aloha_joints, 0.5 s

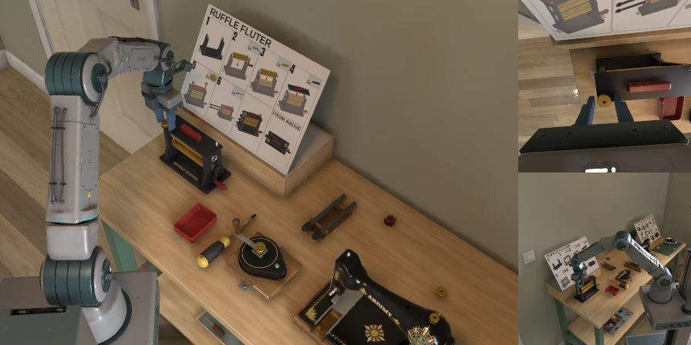R joints 3 39 -16 88 12 54 -157, 610 -140 148, 0 0 -100, -72 -69 0, 35. Torso joints 563. Base. Camera -594 -313 1305, 66 -4 -75, -6 -100 0
[0.061, 0.680, -0.279, 1.543, 0.217, 0.950, -2.742, 0.32, 0.563, 0.000, 0.000, 0.000]

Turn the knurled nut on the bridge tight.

[0.040, 0.682, -0.310, 1.545, 0.240, 0.952, -2.664, 0.00, 0.562, 0.000, 0.000, 0.000]
